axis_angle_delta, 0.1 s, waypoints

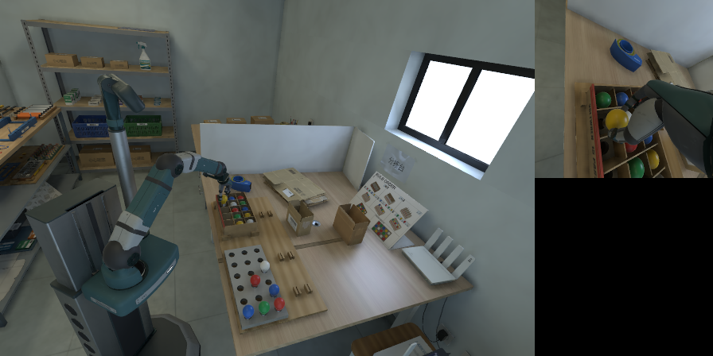R 90 646 893, -3 -18 -98, 9 98 -18, 25, tips 16 20 124, 15 74 125, 7 44 64. Base. Camera 692 -426 1761, -27 82 -51, 93 37 10

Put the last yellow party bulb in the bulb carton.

position: 0.0 -0.1 -0.4; rotation: 0.76 -0.25 -0.60 0.2; gripper: 1.0; thumb: 0.0 0.8 -0.1; index: 0.1 -0.8 -0.1; middle: 0.0 0.0 0.0
base: 0.0 0.0 0.0
